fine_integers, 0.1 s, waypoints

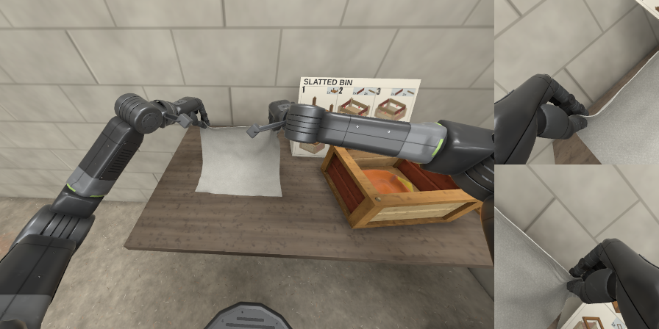R 648 -61 167, 49 -2 -87, 85 22 48, 0, tips 16 42 124, 24 51 126, 3 45 124, -10 43 56, -22 42 51. L 660 179 168, 43 -21 -88, -82 30 -48, 0, tips 16 -39 125, 25 -49 125, 6 -47 126, -11 -43 56, -22 -42 51. Base. Head 3 35. Camera 163 5 468, 71 4 -71, 5 -100 -1
64812,-6098,16746,16883,20996,4188,0,1609,4216,12424,2437,5107,12597,291,4466,12431,-1004,4315,5571,-2191,4185,5090,66035,17927,16825,-16025,23270,-6303,0,1575,-3920,12527,2470,-4925,12542,569,-4731,12551,-1050,-4276,5643,-2205,-4176,5113,0,0,0,498,6181

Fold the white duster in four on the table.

65152,-6226,15108,16874,20998,4187,0,1735,6183,11565,2056,3884,12053,454,3739,11946,-996,4273,5569,-2118,4080,5200,66275,17879,15174,-16026,23270,-6308,0,1701,-6275,11574,2020,-3745,12048,490,-3717,11935,-973,-4201,5723,-2146,-4147,5194,-2,-3,0,522,6174
